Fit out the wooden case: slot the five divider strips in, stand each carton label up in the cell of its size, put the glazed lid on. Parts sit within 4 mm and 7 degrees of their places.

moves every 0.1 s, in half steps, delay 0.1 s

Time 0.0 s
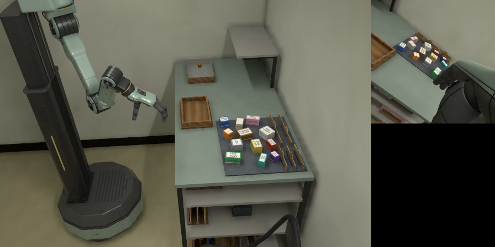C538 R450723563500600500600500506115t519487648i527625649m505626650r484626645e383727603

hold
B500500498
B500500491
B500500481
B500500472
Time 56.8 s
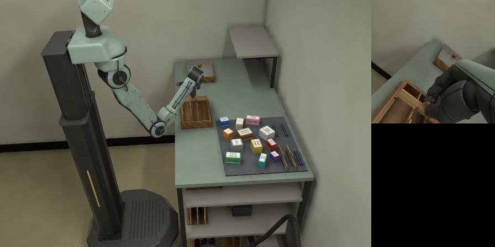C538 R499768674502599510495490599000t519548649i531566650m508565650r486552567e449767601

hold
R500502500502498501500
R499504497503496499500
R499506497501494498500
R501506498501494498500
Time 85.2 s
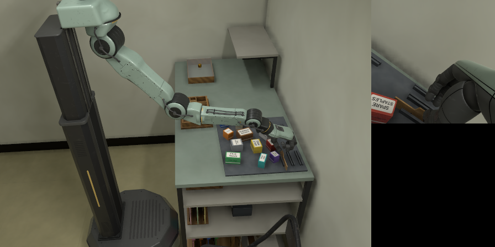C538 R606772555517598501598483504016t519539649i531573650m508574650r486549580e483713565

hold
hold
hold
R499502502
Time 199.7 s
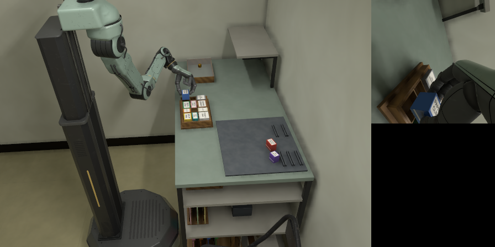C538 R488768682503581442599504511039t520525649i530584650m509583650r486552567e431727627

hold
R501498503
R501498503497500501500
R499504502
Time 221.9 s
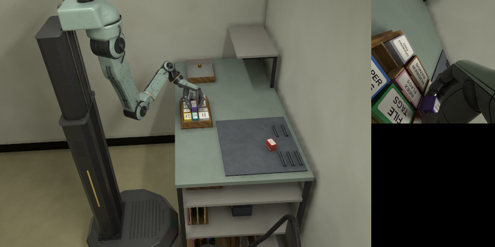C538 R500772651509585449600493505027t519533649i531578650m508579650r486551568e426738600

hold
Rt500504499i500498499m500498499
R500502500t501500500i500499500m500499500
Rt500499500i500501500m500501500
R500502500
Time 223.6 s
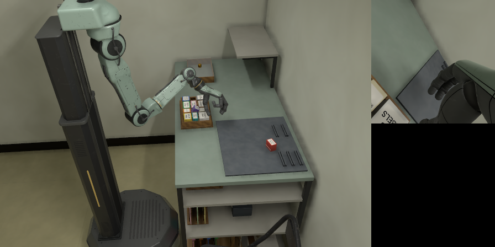C538 R534767624509594467599496516051t519521649i531591650m508591650r486549579e433739589

R597498425514490503500
R597498424514490503500
R597498424516492504500
R597498424516492504500
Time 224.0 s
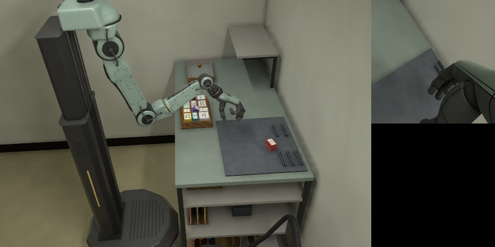C538 R555767608507597478598498522051t519521649i531591650m508591650r486549579e446736586

R599496424514492503500
R597498424514492503500
R597498425515492506500
R593498428515492506500
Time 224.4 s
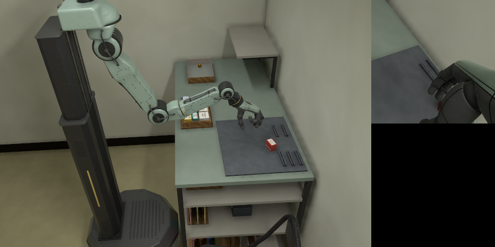C538 R574767593505599487596499527051t519521649i531591650m508591650r486549579e460731581

R584500436512492502500
R573506444509494504500
R555512457507496503500
R536524473506498500500
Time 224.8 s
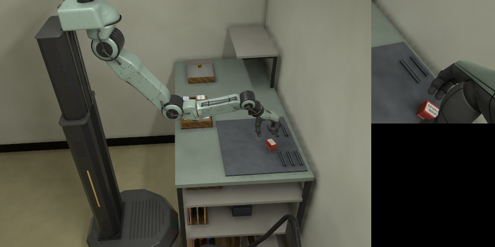C538 R593768578500600498594501533051t519521649i531591650m508591650r486549579e482716571

R518528487
R505516498
hold
hold
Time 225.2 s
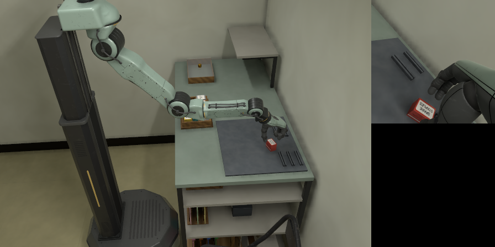C538 R597772575500600500594500534051t519521649i531591650m508591650r486549579e484714570

R500500500
hold
hold
R502514501t500504500i500497500m500497500
R502526501t500506500i500495500m500495500
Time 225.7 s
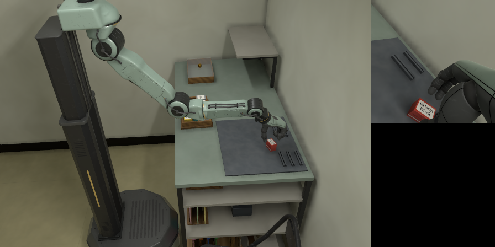C538 R597772575500600500594500534051t519521649i531591650m508591650r486549579e485714570

R502530501m500495500
R500526500t500505500i500496500m500495500
R500516500t500505500i500496500m500495500
Ri500496500m500495500
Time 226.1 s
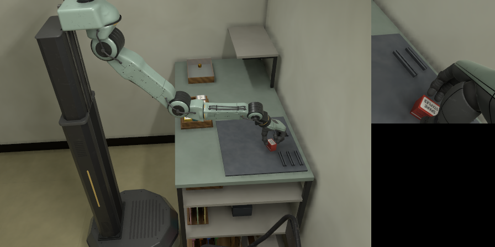C538 R597779575500600500594500534039t520527649i531586650m508585650r486549579e485713570

Rt500505500i500496500m500495500
Rt500505500i500496500m500495500
Rt500505500i500496500m500495500
Rt500500499i500496500m500500499
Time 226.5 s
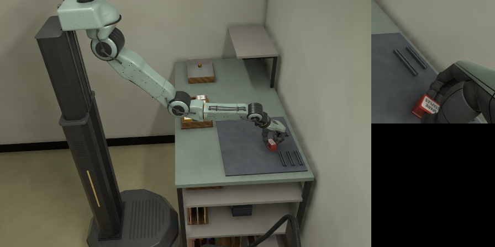C538 R597779575500600500594500534029t520532649i531581650m508580650r486549579e485713570

Rt500502499i499500500m500499499
Rt500507499i500499500m500497499r500500499
Rt501511498i500498499m500495499r500500496
R500496500t500509498i500497499
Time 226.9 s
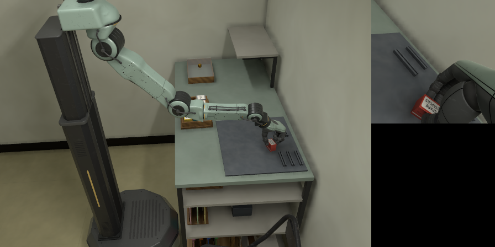C538 R597779575500600500594500534028t520533649i531580650m508579650r486549579e485713570

R500476500i499496499r500500496
R500450500r500500497
R497430503r500500497
R490426509r500501497
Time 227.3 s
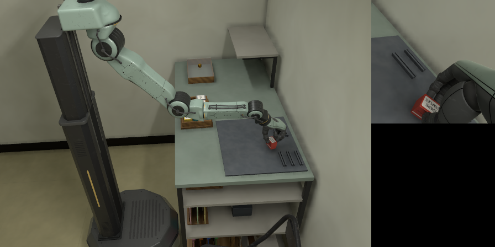C538 R597773575500600500594500534027t520533649i530580650m508579650r486549574e485714570

R468442533499502502500
R446462559499504502500i500497499r500501497
R430484576499506502500
R423494584502506501500r500501497
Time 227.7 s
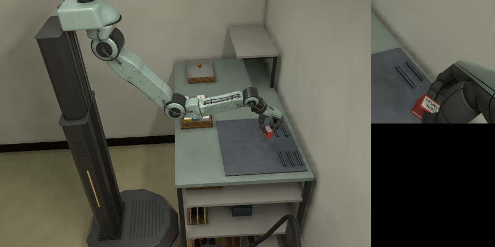C538 R591761582500600500595500532027t520533649i530580650m508579650r486550571e479719574

R417500588502506501500
R415502588499508502500
R417502588499508502500
R417502588501506503500
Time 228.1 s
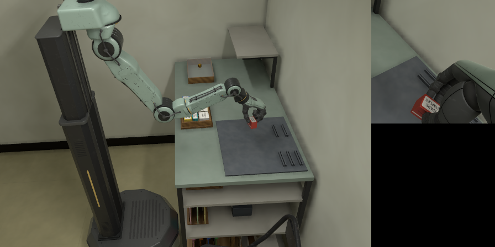C538 R571760603501600499597499526027t520533649i531580650m508579650r486551568e460731584

R417502588501506503500
R418502587499506502500
R418502587499506502500
R419500589502506501500
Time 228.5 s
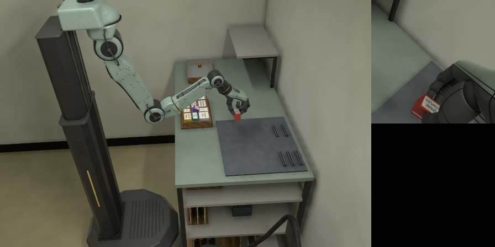C538 R555760620500600499598500521027t520533649i531580650m508579650r486551568e450735588

R418500587502506501500
R418502587501506503500
R418502587499506502500
R419500585499506502500
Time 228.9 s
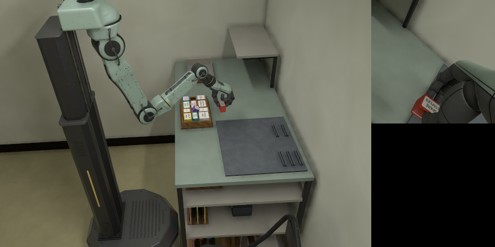C538 R535760642500600500599500515027t520533649i531580650m508579650r486551568e438738593

R421500585502506501500
R421500585502506501500
R418500587501506503500
R418500587501506503500
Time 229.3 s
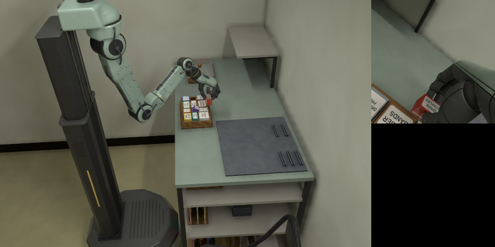C538 R517760662501600500599499510027t520533649i531580650m509579650r486551568e433738598

R425502581499506502500
R434504571499504502500
R453516551502502501500
R472526528502502501500
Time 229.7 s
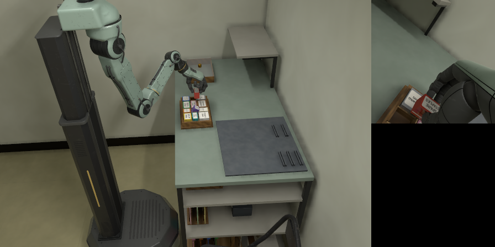C538 R502762679500600500600500506027t520533649i531580650m509579650r486551568e430737604

R488522510
hold
Rt501508498m499495498r500501499
hold
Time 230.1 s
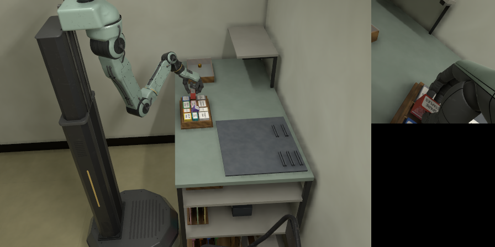C538 R499765681500600500600500505027t520533649i531580650m509579650r486551568e430737604

hold
R498498499498498499500
R497498501497496497500
R497498501497496497500
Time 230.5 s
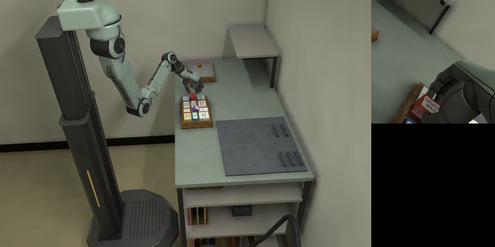C538 R499765681501600499600499506027t520533648i531580650m508579650r486552567e430737604

R498500499
R498506499498498499500
R500514500
R501518498
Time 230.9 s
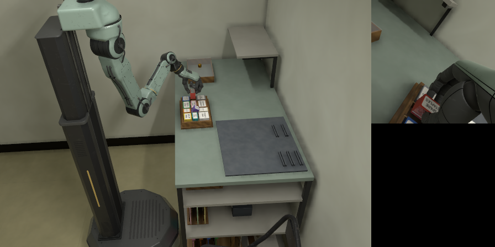C538 R499766681502600498600498509027t520533648i531580650m508579650r486552567e429737604

R499522497
R499524497
R501524498
R500516500
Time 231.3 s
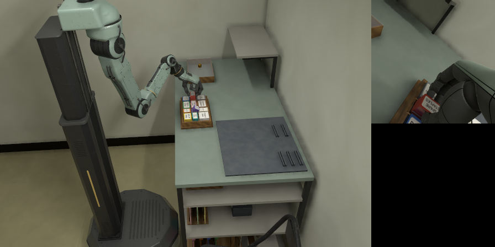C538 R499771681502600497600498509027t520533648i531580650m508579650r486552567e428737602

hold
hold
hold
R500500500t500504500i500498500m500498500
R500502500t499500500i500499500m500499500
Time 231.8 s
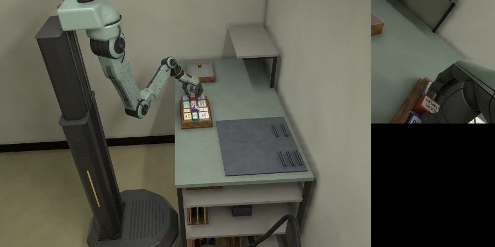C538 R499773681502600498600498509027t520533648i531580650m508579650r486552567e428738602

Rt500499500i500501500m500501500
hold
R500500500t500500499i500502500m500501500
Rt500499500i500502500m500502500
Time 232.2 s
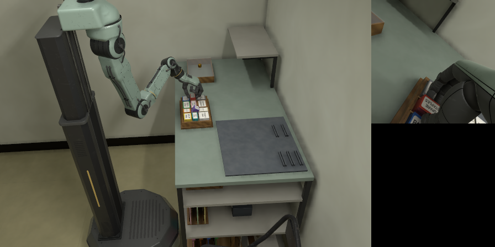C538 R499773681502600498600498509030t520532649i531581650m508580650r486552567e428738602

R501492498t500495500i500506500m500506500r500498505
R501486498t500491500i500509500m500509500r500497508
R500490500t500489500i500511500m500511500r500498509
Ri500507500r500499507
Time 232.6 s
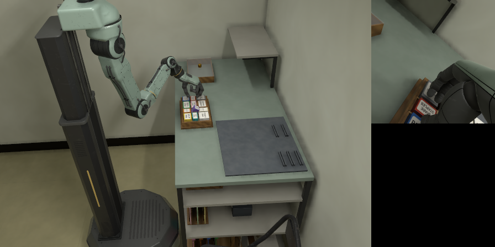C538 R499771681502600498600498509043t520526649i531588650m508587650r486549573e428737602

Rr500500505
Rt500498500
R500498500
R500490500e500488500
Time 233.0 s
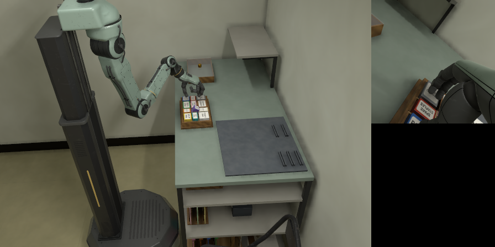C538 R499771681502600498600498509054t520520649i531593650m508593650r486549579e428737602

R500474500e500472500
R500460500e500462500
R500452500e501460503
R500450500e501460503
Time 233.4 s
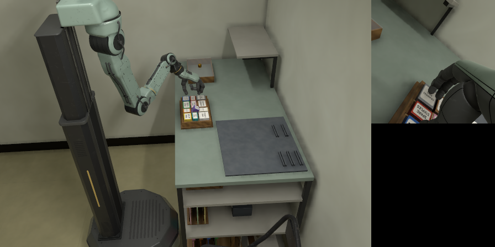C538 R499764681502600498600498509055t519519649i531593650m508593650r486549579e429730603

R500456500e500460500
R501470498e499460497
Re498474495
hold
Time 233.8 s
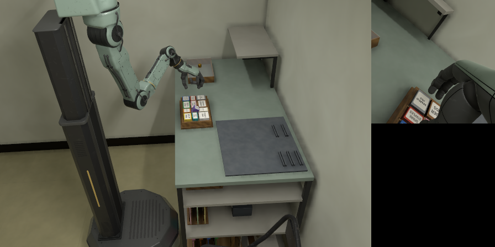C538 R499756681502600498600498509055t520519649i531593650m508593650r486549579e429723603

hold
hold
hold
R501500492504490501500
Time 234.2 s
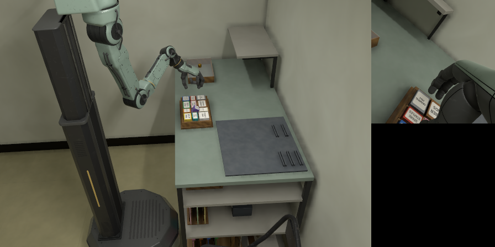C538 R499756681502600498600498509055t519519649i531593650m508593650r486549579e428722602

R503502482508476501500
R505502470512464502500
R506502462513456505500
R507504460512450507500
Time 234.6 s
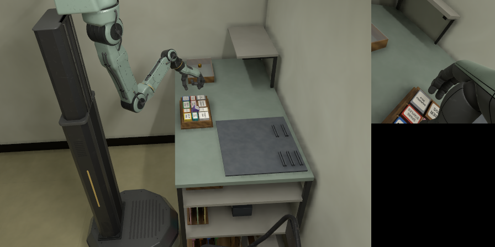C538 R499757677500600504596499529055t520519649i531593650m508593650r486549579e425725591

R508504462514450508500
R510504463514450508500
R510504463512450509500
R510506463510450512500
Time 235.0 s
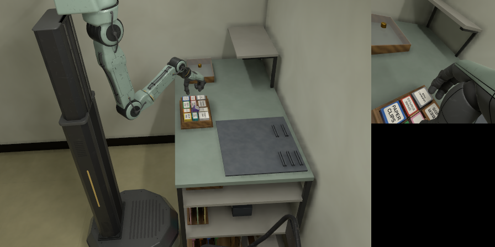C538 R501758668491599512577499563055t520519649i531593650m508593650r486549579e423726584

R510506461510448512500
R512504462510446514500
R512504464507446515500
R511504466505446515500
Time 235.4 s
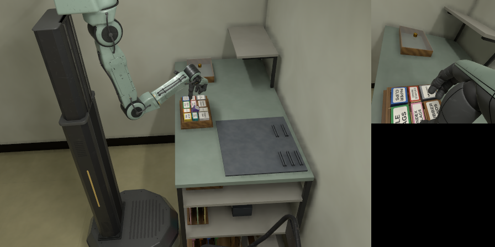C538 R502759660476596513547499588055t520519649i531593650m508593650r486549579e433724586

R511506466504446517500
R510506467501452515500
R506506472499458515500
R503514480498466512500
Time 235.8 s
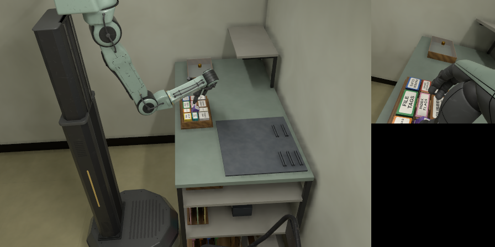C538 R504760652463593505510499599055t520519649i531593650m508593650r486549579e448720590

R502522488497478507500
R502518494499490504500
hold
hold
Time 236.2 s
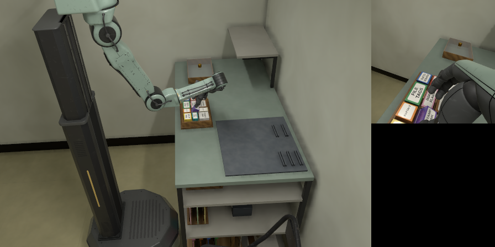C538 R504763649458591499496500600055t520519649i531593650m508593650r486549579e453718591

R497510501t500501500i500499500m500499500
R497522501t500505500i500496500m500495500
R500526500500498500500i500495500
R500524500t500505500i500495500m500495500
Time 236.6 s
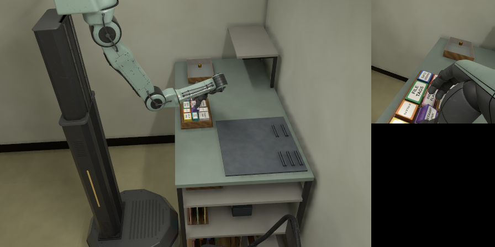C538 R504766649457591498496500600050t520522649i531591650m508590650r486549579e453718591

R500526500t500504500i500495500m500495500
R500528500t500504500i500495500m500495500
R499518502i500495500m500495500
Rt500504500i500495500m500495500
